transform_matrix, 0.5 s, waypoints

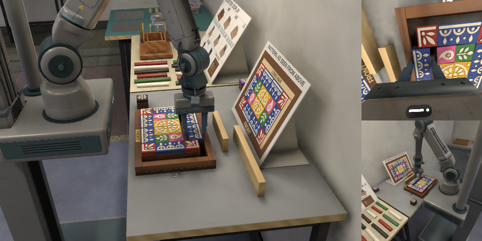R 426 -67 54, 1 0 -100, -100 0 -1, 46. Base. Camera 308 -972 640, 7 85 -52, 99 -10 -3
matrix: 0.005 -1.000 0.005 0.426 -1.000 -0.005 0.002 -0.067 -0.002 -0.005 -1.000 0.054; gripper: 0.046
base: 0.000 0.000 0.000

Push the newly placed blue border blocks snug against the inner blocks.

matrix: 0.288 -0.958 0.002 0.431 -0.958 -0.288 0.000 -0.058 0.001 -0.002 -1.000 0.084; gripper: 0.074
